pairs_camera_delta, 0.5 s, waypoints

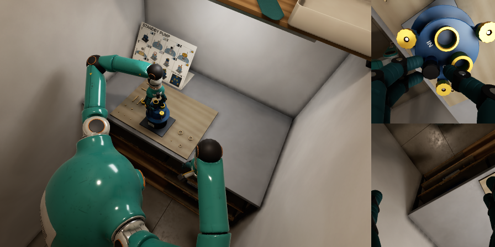R 39 210 822, -11 57 82, -49 -75 45, 126, tips 0 -75 146, 12 74 147, -12 74 147. L -157 -94 1202, -10 57 82, 91 -29 31, 24, tips 0 21 146, 12 -20 146, -12 -20 146. Base. Camera 1145, 11 -57 -82

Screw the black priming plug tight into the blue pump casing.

R: position x=+0 y=+0 z=+0 | L: position x=-2 y=-1 z=+0 rotation rx=+6.9 ry=-38.9 rz=-56.0 grip=-1 thumb thumb_x=+0 thumb_y=+0 thumb_z=+0 index index_x=+0 index_y=+0 index_z=+0 middle middle_x=+0 middle_y=+0 middle_z=+0 | base forward=+0 left=+0 turn_left=+0.0
